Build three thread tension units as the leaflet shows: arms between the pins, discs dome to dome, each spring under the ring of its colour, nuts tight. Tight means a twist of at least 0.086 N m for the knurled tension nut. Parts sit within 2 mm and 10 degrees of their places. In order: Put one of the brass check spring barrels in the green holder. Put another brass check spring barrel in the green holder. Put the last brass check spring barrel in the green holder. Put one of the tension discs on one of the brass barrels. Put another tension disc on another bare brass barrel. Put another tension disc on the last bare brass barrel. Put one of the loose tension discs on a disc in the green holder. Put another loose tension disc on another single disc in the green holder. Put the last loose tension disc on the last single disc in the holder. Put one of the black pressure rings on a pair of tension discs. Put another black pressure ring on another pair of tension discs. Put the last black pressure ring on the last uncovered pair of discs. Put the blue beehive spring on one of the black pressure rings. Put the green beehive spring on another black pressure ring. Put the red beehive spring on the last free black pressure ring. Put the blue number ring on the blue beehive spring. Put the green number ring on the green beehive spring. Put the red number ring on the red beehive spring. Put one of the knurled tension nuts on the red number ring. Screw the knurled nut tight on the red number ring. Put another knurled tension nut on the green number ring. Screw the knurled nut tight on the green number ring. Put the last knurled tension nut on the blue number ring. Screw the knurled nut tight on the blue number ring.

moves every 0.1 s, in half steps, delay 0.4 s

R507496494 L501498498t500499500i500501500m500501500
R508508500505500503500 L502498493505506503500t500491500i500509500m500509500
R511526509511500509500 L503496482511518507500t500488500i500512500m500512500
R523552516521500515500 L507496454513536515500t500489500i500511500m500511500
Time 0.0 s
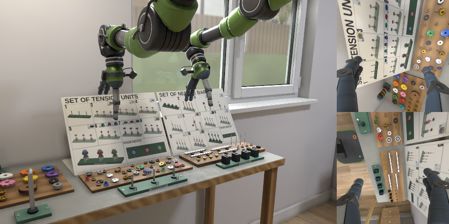C511 R532543543500600500449500586126t500425646i512574647m488574647e573457494 L448543510476588541545548424126t500575645i512426647m488426647e498485426

R538574522528500519500 L511496417509556524500t500489500i500511500m500511500
R560586513533502519500 L516502385500564529500t500489500i500511500m500511500
R583584498533502519500 L516506364493564531500t500489500i500511500m500511500
R600572477533500519500 L518514357480560531500t500489500i500511500m500511500
R611554459534500517500 L518522357469556528500t500489500i500511500m500511500
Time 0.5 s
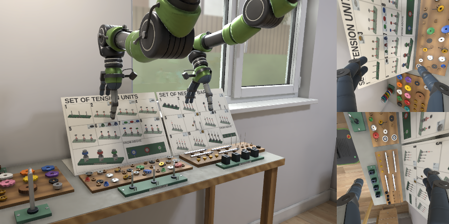C511 R534550547494599508449490586126t500425646i512574647m488574647e579469489 L448542505478584550529554421105t500562646i512439647m488439647e502492417

R617530445536500516500 L517532361459552525500t500489500i500511500m500511500
R616506432536502515500 L515542366449550519500t500489500i500512500m500512500
R611482425536502515500 L512556380441550513500t500489500i500512500m500512500
R606464421535502513500 L511566397433552505500t500488500i500512500m500512500
R597450419532500509500 L508572422436544494500t500488500i500512500m500512500
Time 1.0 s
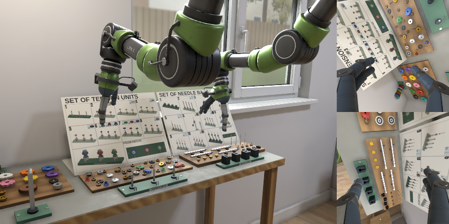C511 R553564543482593531453464581126t500425646i512574647m488574647e600497467 L452546478482586547483544412072t500545646i512456647m488456647e513504397

R591440419529502508500 L506566448445530483500t500487500i500512500m500512500
R583430419527502507500 L502556470458516479500t500498499i500502499m500502499
R579424420527502507500 L500546485470506482500t500489497i500509498m500509498
R568426428523502506500 L500530492482502489500t500495500i500505500m500505500
R555436440518500505500 L501516496t500490497i500508498m500508498
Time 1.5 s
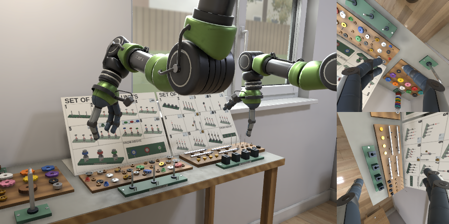C511 R574558528475582551457443570126t500425646i512574647m488574647e621509436 L454558458491599514453508412038t500528646i512473647m488473647e515506394

R536454458513500502500 L503506495497500497500t500481493i500515496m500515496
R520474477 Lt500497499i500503499m500503499
Lt500491497i500508498m500508498
Lt500511505i500493503m500493503
hold
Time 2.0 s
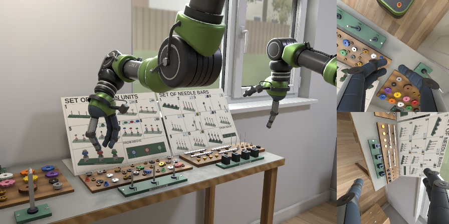C511 R586544515472573562460432561126t500425646i512574647m488574647e631509415 L454565456500600500451500413016t500516643i512483645m488483645e511503399

L500498500
hold
R501498498
R503498497
R503498497
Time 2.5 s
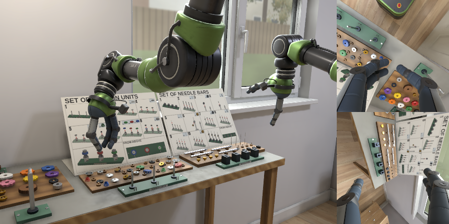C511 R587543514472572564460431560126t500425646i512574647m488574647e632508413 L454565456500600500451500413021t500519645i512482646m488482646e511503400

hold
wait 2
B504498500
B513491500
B525482500
B536475500
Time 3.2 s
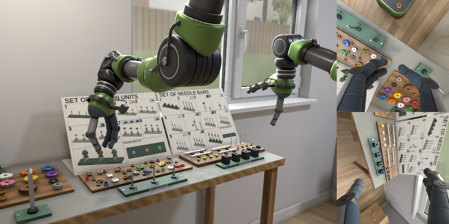C511 R587543514472572564460431560126t500425646i512574647m488574647e632508413 L454565456500600500451500413023t500521646i512481647m488481647e511503400

B545470501
B549466501
B549466500
B545469500
B538475500
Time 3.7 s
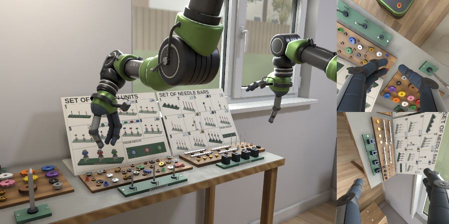C511 R588542527472572564460431560126t500425646i512574647m488574647e633508430 L455564469500600501451501413023t500521646i512481647m488481647e512503417

B527482501
B514491500
hold
hold
hold
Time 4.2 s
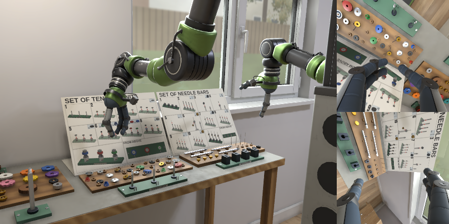C511 R590543559472572563460431561126t500425646i512574647m488574647e635508456 L457565500500600500451500413023t500521646i512481647m488481647e514503443

hold
hold
hold
hold
hold
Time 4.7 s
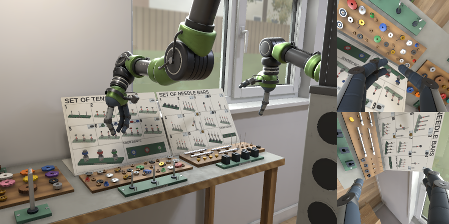C511 R590542558472572564460431560126t500425646i512574647m488574647e635508457 L457565499500600500451500413023t500521646i512481647m488481647e514503444

hold
hold
hold
R500500500
hold
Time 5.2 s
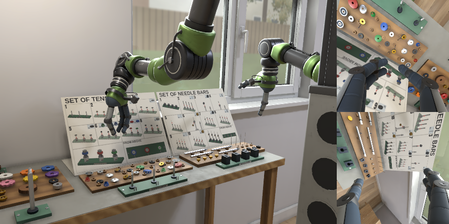C511 R590543559472572564460431560126t500425646i512574647m488574647e635508458 L457565501500600500451500413023t500521646i512481647m488481647e514503444

hold
hold
hold
hold
hold
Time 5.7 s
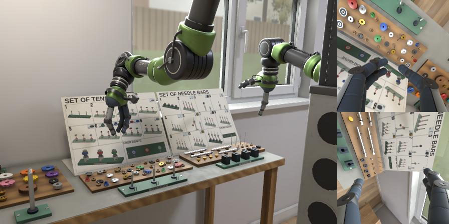C511 R590543559472572564460431560126t500425646i512574647m488574647e635508458 L457565501500600500451500413023t500521646i512481647m488481647e514503444

L499504498501500496500
L498512499502500493500
L493544498500500487500
L493578498500500485500
L493604498498500486500
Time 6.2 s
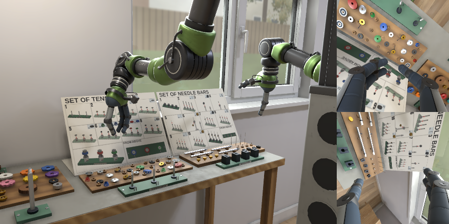C511 R590543559472572564460431560126t500425646i512574647m488574647e635508458 L457565500501600500451501413023t500521646i512481647m488481647e514503444

L496612499499500488500
L498604499
L501588498
L503562497
L503542497
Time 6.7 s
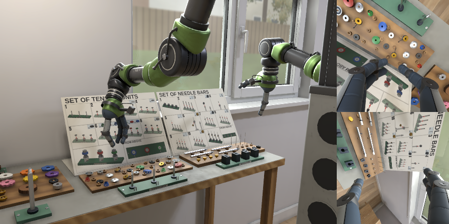C511 R590543559472572564460431560126t500425646i512574647m488574647e635508458 L455580500510600499451504413023t500521646i512481647m488481647e508500449

hold
L501510498
hold
hold
hold
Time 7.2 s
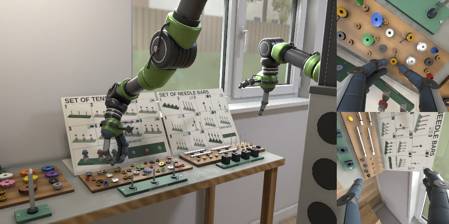C511 R590543559472572564460431560126t500425646i512574647m488574647e635508457 L456593500511599499451505413023t500521646i512481647m488481647e504496455

hold
hold
hold
L501496498
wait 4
L503502497500502500500t500495500i500505500m500505500
L503506497502506499500
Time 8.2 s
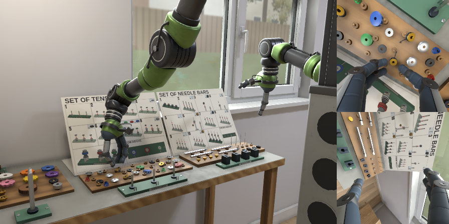C511 R590543559472572564460431560126t500425646i512574647m488574647e635508458 L455593500511599499451505413023t500521646i512481647m488481647e504496455

L503510497501510498500t500495500i500505500m500505500
L503512497501512498500t500496499i500503499m500503499
L501514498t500498500i500501500m500501500
L503514497t500493497i500505498m500505498
L502514499t500485494i500512496m500512496
L504512499t500497499i500502499m500502499
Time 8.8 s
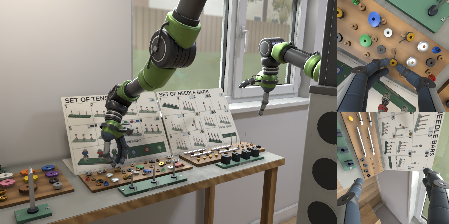C511 R590543559472572564460431560126t500425646i512574647m488574647e635508458 L456595500512599499447506415013t500515645i512485646m488485646e504496455

L502510499t500493497i500505498m500505498
Lt500509504i500494503m500494503
L501502498
hold
Lt500506502
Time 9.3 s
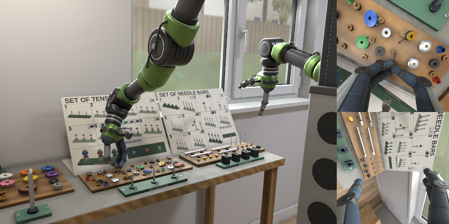C511 R590543559472572564460431560126t500425646i512574647m488574647e635508458 L456598500512599499446506416000t500506642i512492644m488492644e502494457

hold
Lt500503501
Lt500502501
Lt500500501
Lt500498500i500502500m500502500
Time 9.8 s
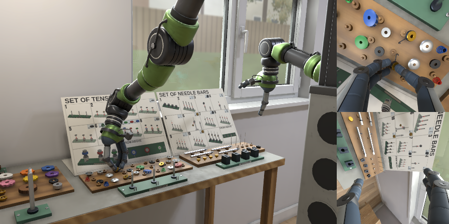C511 R590543559472572564460431560126t500425646i512574647m488574647e635508458 L456598500512599499446506416010t500514645i512487647m488487647e502494457

Lt500494500i500505500m500505500
L501500498t500493499
Lt500494500i500505500m500505500
Lt500494500i500501500m500505500
Lt500497498i500504498m500502499
L502500499t500494497i500506497m500504498
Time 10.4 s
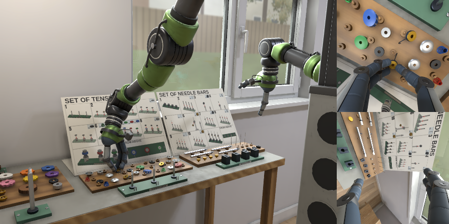C511 R590543559472572564460431560126t500425646i512574647m488574647e635508458 L456598500512599499446506416004t500511646i512490647m488491647e502494457

L502498499t500493495i500508496m500506496
L501492498t500494497i500507497m500505497
L499482498
L499468496t500495498i500505498m500503499
L506454486502506501500
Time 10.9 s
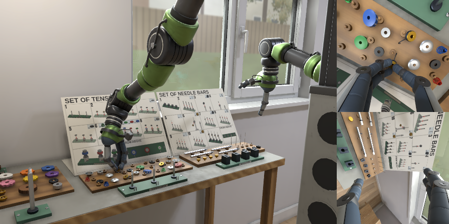C511 R590543559472572564460431560126t500425646i512574647m488574647e635508458 L456598500512599499446506416000t500508645i512490647m488493647e502494458

L515440473503512503500
L533436442504520505500i500506498
L550436414504524507500t500494497i500506497m500504498
L563448388506526507500t500493497i500507497m500505498
L570460375507528508500
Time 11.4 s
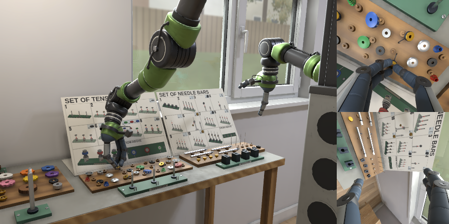C511 R590543559472572564460431560126t500425646i512574647m488574647e635508457 L456592499512599500444507418000t500509645i512491647m488493646e507499450

L567474380506528507500
L559486395506526507500
L545496420504520505500
L531502443503514503500t500495497i500506497m500504498
L519502465t500495498i500505498m500503498
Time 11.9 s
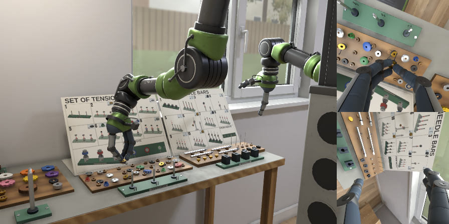C511 R590543559472572564460431560126t500425646i512574647m488574647e635508458 L467583479507600502430507429000t500508645i512491647m488493646e528509423

L509502483501504502500
hold
Lm500503499
hold
hold
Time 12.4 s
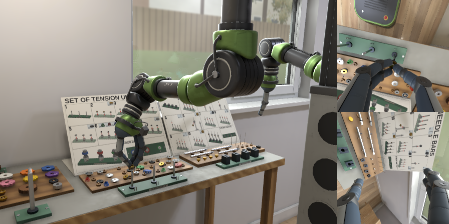C511 R590543559472572564460431560126t500425646i512574647m488574647e635508458 L473582468505600504423506436000t500509645i512491647m488493646e537509411

hold
hold
hold
hold
hold
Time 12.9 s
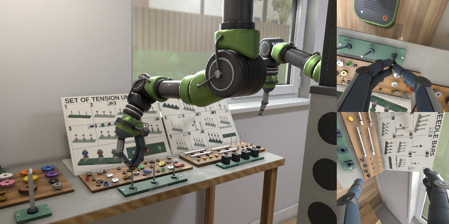C511 R590543559472572564460431560126t500425646i512574647m488574647e635508458 L473583468505600504423506436000t500509645i512491647m488493646e537509410

L501498498500498500500
L501502498500490500500
L502504499500482500500
L502508499500482500500
L502510499
L501512498
L501514498
L501514498
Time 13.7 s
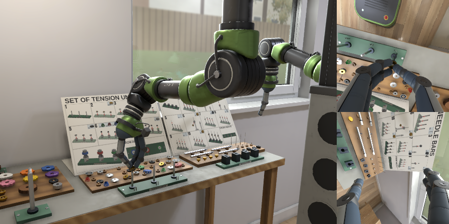C511 R590543559472572564460431560126t500425646i512574647m488574647e635508458 L474583468504600504428506431000t500509645i512491647m488493646e537509411

L502514499
L502514499
L501514498
L501498498
Lt500494497i500506497m500504498
